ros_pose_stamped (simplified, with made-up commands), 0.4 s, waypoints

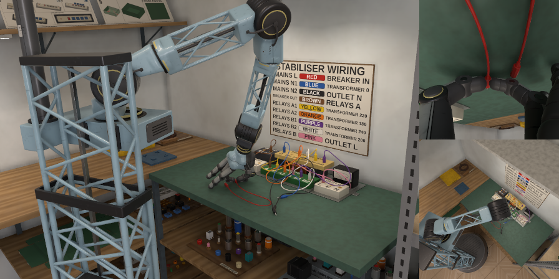R 546 -167 852, 25 34 -91, -64 76 11, 4, tips 0 -17 158, 30 113 166, 0 10 160, -30 110 169. Camera -857 -792 1505, 85 45 -29, 45 -89 -5
pose: {position: {x: 0.5458, y: -0.1673, z: 0.8521}, orientation: {x: -0.324, y: 0.921, z: 0.124, w: 0.177}}
gripper: {position: 0.0037}
thumb: {thumb_x: 0.0000, thumb_y: -0.0165, thumb_z: 0.1585}
index: {index_x: 0.0303, index_y: 0.1127, index_z: 0.1664}
middle: {middle_x: 0.0000, middle_y: 0.0104, middle_z: 0.1604}
ring: {ring_x: -0.0303, ring_y: 0.1095, ring_z: 0.1692}

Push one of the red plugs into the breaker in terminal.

pose: {position: {x: 0.5460, y: -0.1672, z: 0.8919}, orientation: {x: -0.324, y: 0.921, z: 0.124, w: 0.177}}
gripper: {position: 0.0000}
thumb: {thumb_x: 0.0000, thumb_y: -0.0010, thumb_z: 0.1481}
index: {index_x: 0.0303, index_y: 0.1000, index_z: 0.1741}
middle: {middle_x: 0.0000, middle_y: -0.0137, middle_z: 0.1433}
ring: {ring_x: -0.0303, ring_y: 0.1087, ring_z: 0.1697}
